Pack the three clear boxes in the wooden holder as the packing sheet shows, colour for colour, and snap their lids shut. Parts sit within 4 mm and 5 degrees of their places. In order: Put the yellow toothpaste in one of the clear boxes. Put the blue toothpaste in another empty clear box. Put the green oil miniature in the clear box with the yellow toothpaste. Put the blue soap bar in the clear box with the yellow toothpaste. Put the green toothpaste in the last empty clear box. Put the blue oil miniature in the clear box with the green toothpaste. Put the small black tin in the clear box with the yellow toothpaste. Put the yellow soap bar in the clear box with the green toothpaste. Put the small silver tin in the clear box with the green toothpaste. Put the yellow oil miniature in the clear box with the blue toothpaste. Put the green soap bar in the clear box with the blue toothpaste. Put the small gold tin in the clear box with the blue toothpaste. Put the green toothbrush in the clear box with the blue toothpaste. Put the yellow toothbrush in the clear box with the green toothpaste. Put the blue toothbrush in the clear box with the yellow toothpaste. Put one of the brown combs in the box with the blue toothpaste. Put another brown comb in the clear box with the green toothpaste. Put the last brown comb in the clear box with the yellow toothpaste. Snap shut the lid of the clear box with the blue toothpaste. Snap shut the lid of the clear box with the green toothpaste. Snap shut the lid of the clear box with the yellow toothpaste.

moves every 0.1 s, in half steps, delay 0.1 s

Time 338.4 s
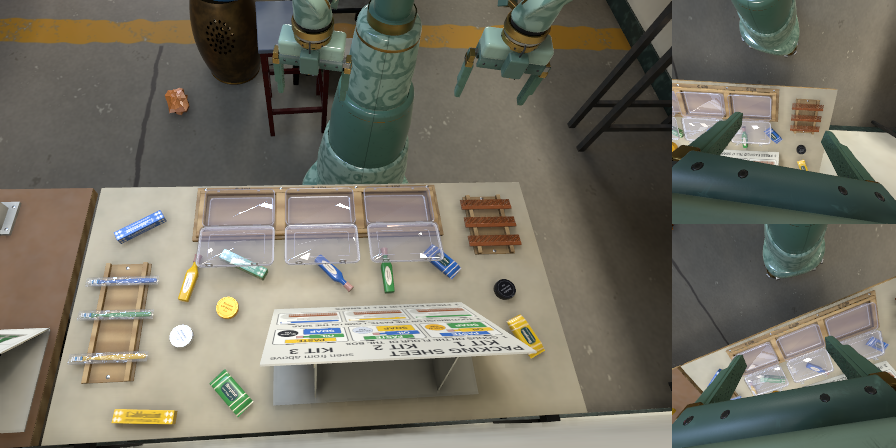C564 R496654396500600500599500487110e490597468 L581645390501600500599499488110e603598458

hold
R499496498500498500500
R495486484494492499500
R488466461487484500500e468496482
R481442439483472501500e446492469
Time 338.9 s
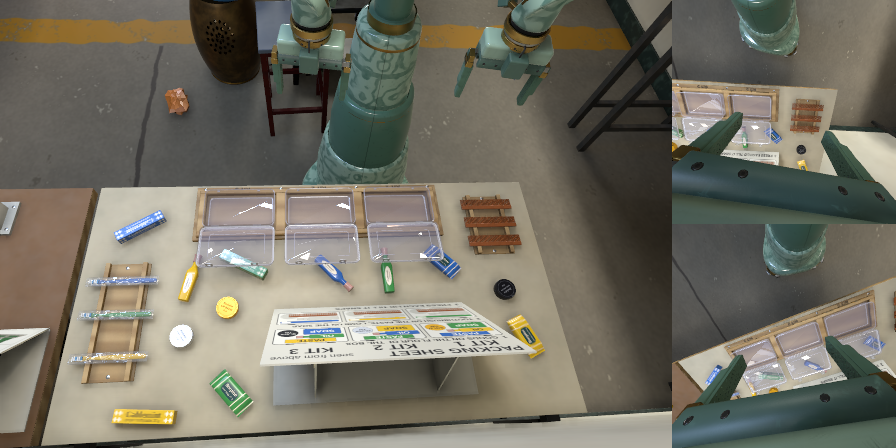C564 R495651393500600496600500494110e487596467 L581645390501600500599499488110e603598458

R477422427478458501500e427484458
R473404422475446504500e411474450
R472388428476436505500e396460446
R472382443479428509500e385446445
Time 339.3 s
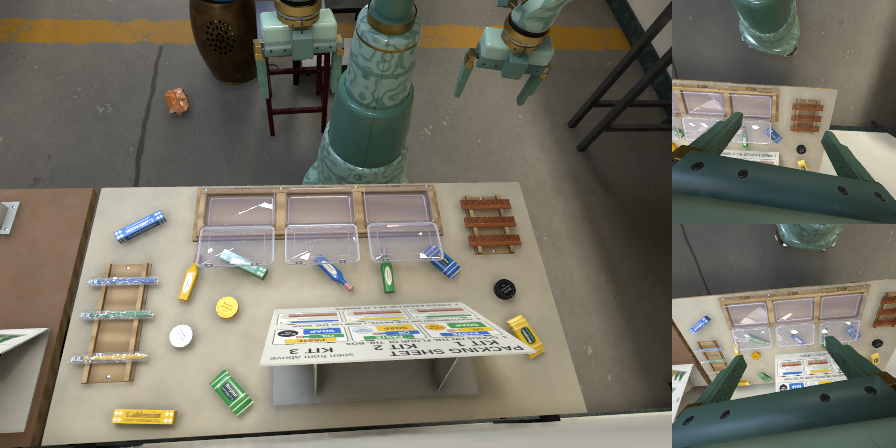C564 R489631377502598480595504531110e469591456 L581645390501600500599499488110e603598458

R470386468484424512500e378430450
R465394494492422516500e377416458
R456408518502424519500e381404470
R449424542509430518500e388398485
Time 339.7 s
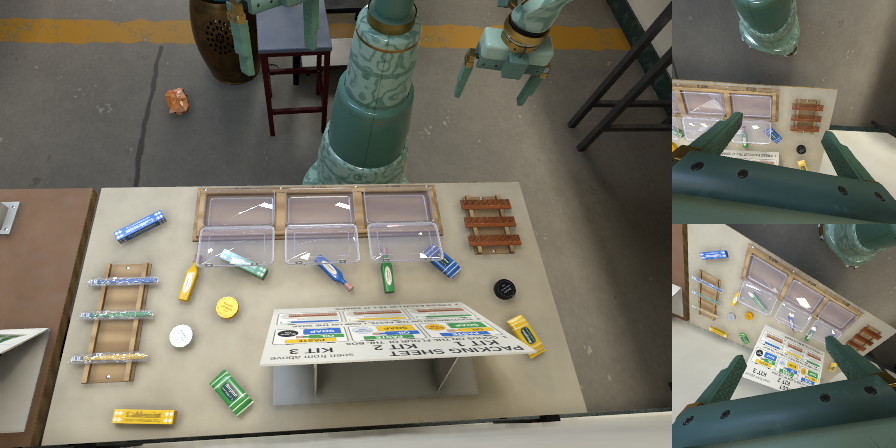C564 R482609374504597475563517575110e444574448 L581645390501600500599499488110e603598458

R442436559515438516500e397396501
R439448572521446514500e413402514
R440458576523456510500e429412522
R448468573523466507500e442426527
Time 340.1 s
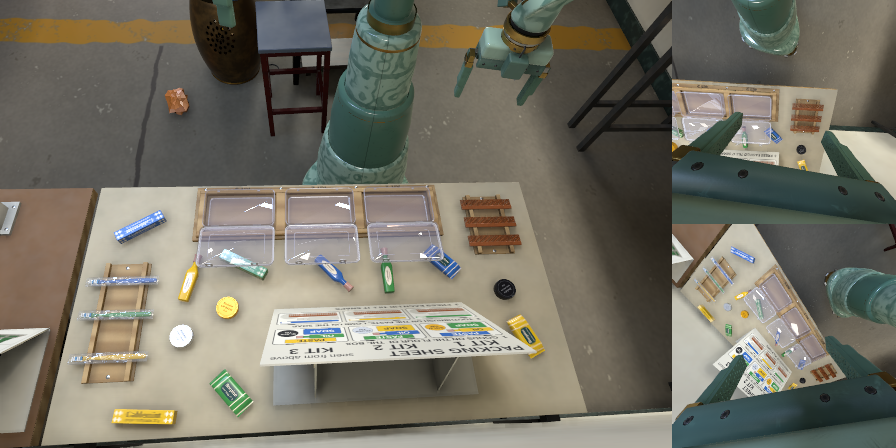C564 R469598388501599488527511596110e424554451 L581645390501600500599499488110e603598458

R457476563521474504500e457442526
R471482547517482502500e470458520
R483490531510490500500
hold
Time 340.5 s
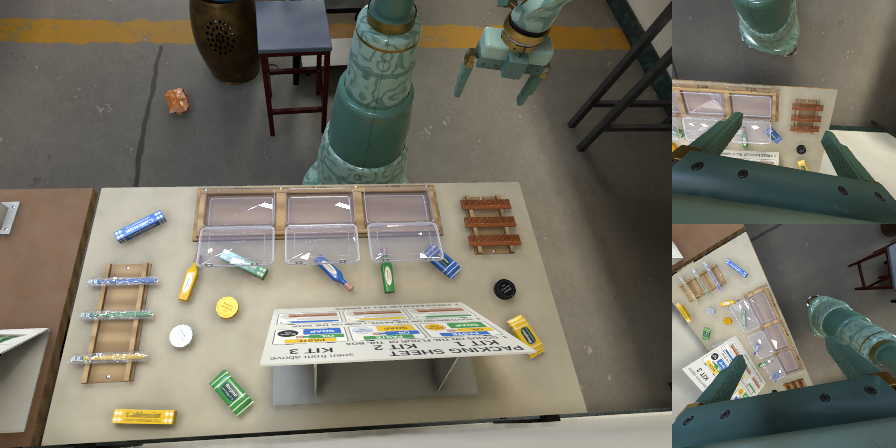C564 R462594398500600499513501599110e418545455 L581645390501600500599499488110e603598458

R500498503
hold
hold
hold
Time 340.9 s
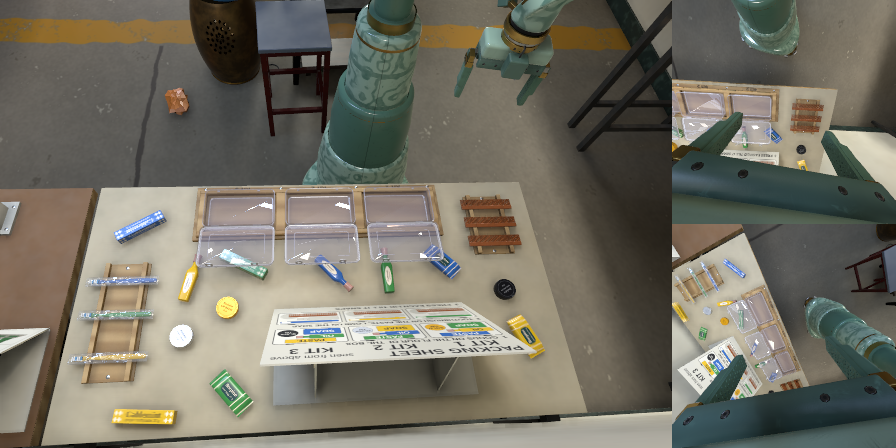C564 R462594399500600500513500599110e417544455 L581645390501600500599499488110e603598458

L499492496498504501500
L496478478494514502500e517494482
L492458453485528504500e534488462
L490436434481546505500e552480443
L488416426477560503500e567470426
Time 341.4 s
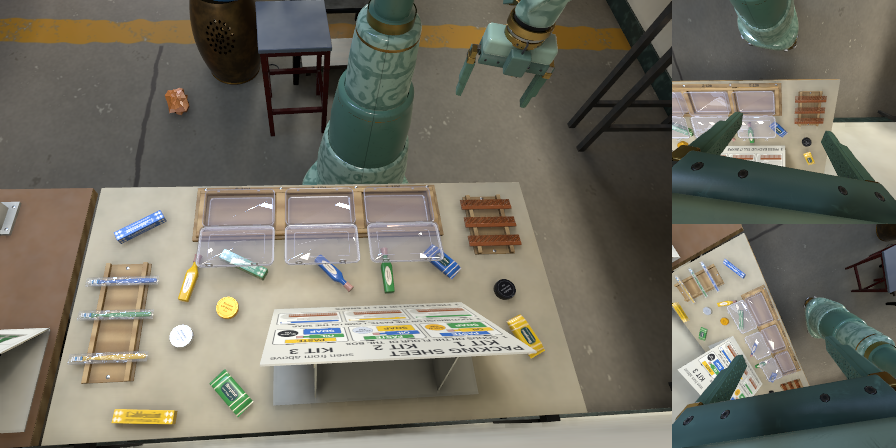C564 R462594399500600500513500599110e418544455 L579639383498600493596500473110e609596450

L491402429477572500500e581454415
L499396443479582496500e592438409
L511398461484586489500e600420413
L528408484492586486500e603404424
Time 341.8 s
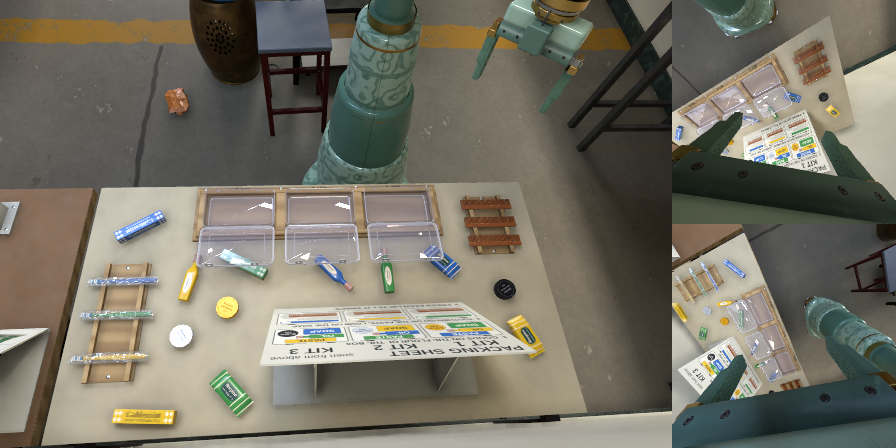C564 R462594399500600500513500599110e417544455 L578621370493598481574492433110e623588437

L546420505499580483500e602392439
L564432521508572481500e598388457
L576442533514562482500e590390476
L576452540519550485500e580400492
